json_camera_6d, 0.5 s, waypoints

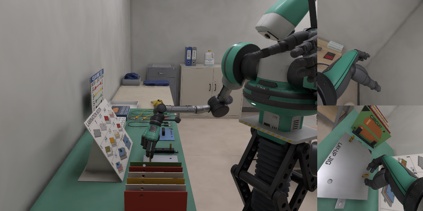R -36 231 1294, -17 96 23, -22 19 -96, 27, tips 15 26 124, 24 68 125, 6 67 125, -10 41 66, -21 39 59. L 205 -87 477, -93 33 -16, -23 -18 96, 96, tips 15 12 123, 21 -106 124, 4 -106 125, -13 -107 122, -28 -104 102. Base. Camera 623, 2 -96 -26
{"right": {"position": [-0.036, 0.231, 1.294], "rotation": [0.961, 0.209, -0.180, -0.220, 0.190, -0.957], "gripper": 0.027, "thumb": [0.015, 0.026, 0.124], "index": [0.024, 0.068, 0.125], "middle": [0.006, 0.067, 0.125], "ring": [-0.010, 0.041, 0.066], "little": [-0.021, 0.039, 0.059]}, "left": {"position": [0.205, -0.087, 0.477], "rotation": [-0.284, -0.929, -0.239, -0.226, -0.178, 0.958], "gripper": 0.096, "thumb": [0.015, 0.012, 0.123], "index": [0.021, -0.106, 0.124], "middle": [0.004, -0.106, 0.125], "ring": [-0.013, -0.107, 0.122], "little": [-0.028, -0.104, 0.102]}, "base": [0.000, 0.000, 0.000]}

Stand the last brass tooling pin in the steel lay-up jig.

{"right": {"position": [-0.002, 0.194, 1.335], "rotation": [0.962, 0.208, -0.179, -0.219, 0.191, -0.957], "gripper": 0.027, "thumb": [0.015, 0.026, 0.124], "index": [0.024, 0.068, 0.125], "middle": [0.006, 0.067, 0.125], "ring": [-0.010, 0.040, 0.066], "little": [-0.021, 0.039, 0.059]}, "left": {"position": [0.205, -0.087, 0.477], "rotation": [-0.284, -0.929, -0.239, -0.226, -0.178, 0.958], "gripper": 0.096, "thumb": [0.015, 0.012, 0.123], "index": [0.021, -0.106, 0.124], "middle": [0.004, -0.106, 0.125], "ring": [-0.013, -0.107, 0.122], "little": [-0.028, -0.104, 0.102]}, "base": [0.000, 0.000, 0.000]}
